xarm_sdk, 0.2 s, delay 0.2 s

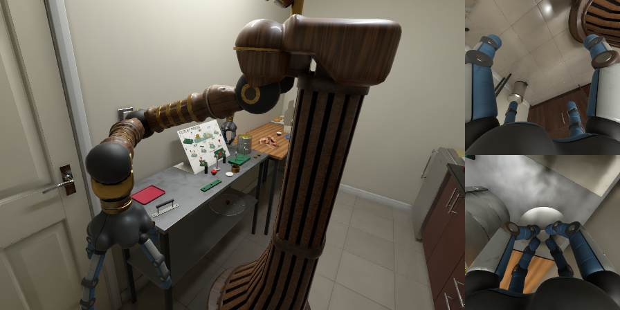R 526 -837 62, 0 0 -100, 81 -59 0, 23, tips 0 -21 179, 22 0 179, 0 22 179, -21 0 179. L 289 586 240, 0 0 -100, 0 -100 0, 195, tips 0 110 179, 110 0 179, 0 -110 179, -110 0 179. Base. Camera -57 900 731, 27 -88 -40, -95 -32 6
right.set_servo_cartesian([525.5, -836.6, 61.7, 180.0, -0.1, 53.7])
right.set_gripper_position(101)
right.move_thumb(0.0, -20.5, 178.6)
right.move_index(22.3, 0.1, 178.7)
right.move_middle(0.2, 22.2, 179.1)
right.move_ring(-20.6, 0.1, 178.6)
left.set_servo_cartesian([289.2, 585.9, 240.5, -179.9, 0.1, 0.0])
left.set_gripper_position(850)
left.move_thumb(0.0, 109.7, 178.8)
left.move_index(109.8, 0.0, 178.8)
left.move_middle(0.0, -109.8, 178.8)
left.move_ring(-109.8, 0.0, 178.8)
base.move(0.0, 0.0, 0.0)

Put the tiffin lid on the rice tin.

right.set_servo_cartesian([525.3, -836.4, 82.4, 180.0, -0.2, 53.7])
right.set_gripper_position(35)
right.move_thumb(0.0, -10.5, 173.1)
right.move_index(7.3, 0.1, 171.2)
right.move_middle(0.2, 5.9, 170.5)
right.move_ring(-6.4, 0.0, 171.2)
left.set_servo_cartesian([289.1, 585.9, 240.5, -179.9, 0.1, 0.0])
base.move(0.0, -0.1, 0.0)
